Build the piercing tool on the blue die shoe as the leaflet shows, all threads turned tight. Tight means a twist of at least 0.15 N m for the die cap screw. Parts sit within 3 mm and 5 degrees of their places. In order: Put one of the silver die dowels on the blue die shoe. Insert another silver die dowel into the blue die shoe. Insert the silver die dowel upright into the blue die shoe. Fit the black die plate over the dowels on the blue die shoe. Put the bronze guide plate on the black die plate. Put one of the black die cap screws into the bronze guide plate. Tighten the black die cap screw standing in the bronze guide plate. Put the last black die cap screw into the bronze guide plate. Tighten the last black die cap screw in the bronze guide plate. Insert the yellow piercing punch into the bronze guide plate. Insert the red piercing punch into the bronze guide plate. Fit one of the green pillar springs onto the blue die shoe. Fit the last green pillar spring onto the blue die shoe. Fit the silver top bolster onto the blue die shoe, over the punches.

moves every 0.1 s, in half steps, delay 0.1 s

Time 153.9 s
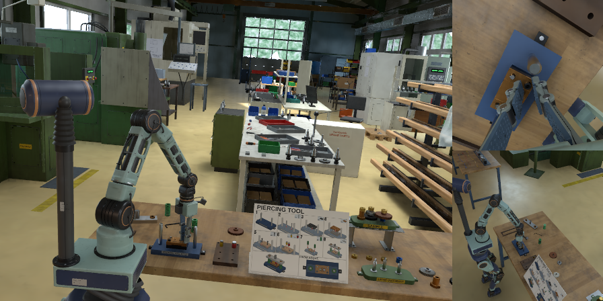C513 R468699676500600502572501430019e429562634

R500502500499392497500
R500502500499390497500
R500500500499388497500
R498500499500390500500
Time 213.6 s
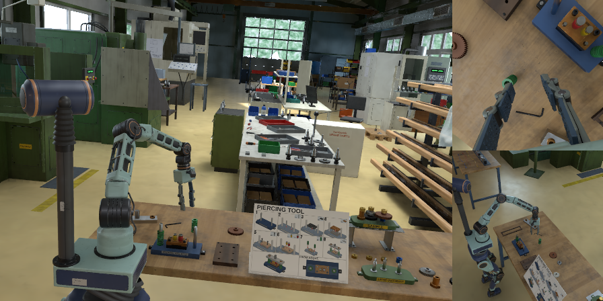C513 R466679725512599496436504423053e404579660

R546560567508520515503
R531562546506516512500
R516554526505512507500
R504532511
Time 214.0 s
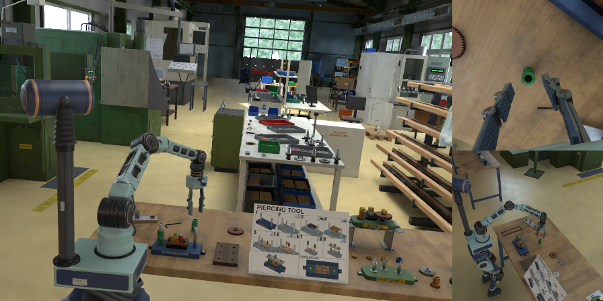C513 R475691737501600498426499433056e420596672

hold
hold
hold
hold
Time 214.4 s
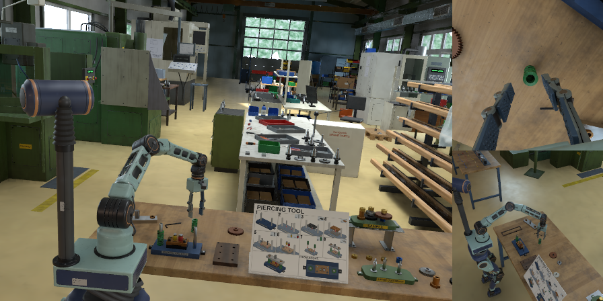C513 R475694738500600500425500434056e422598673

hold
R496506494
R494514490499500502487
R495522493
R501530498
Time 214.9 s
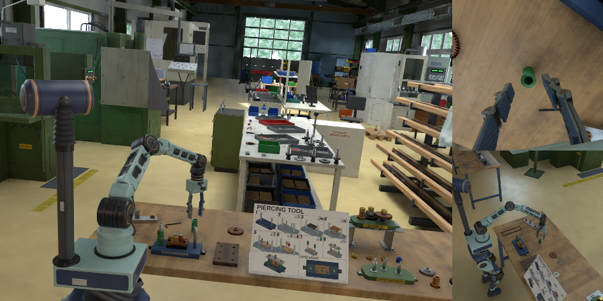C513 R474695737500600500425499434055e421597673

R500536500
R500534500
R500522500
R500512500
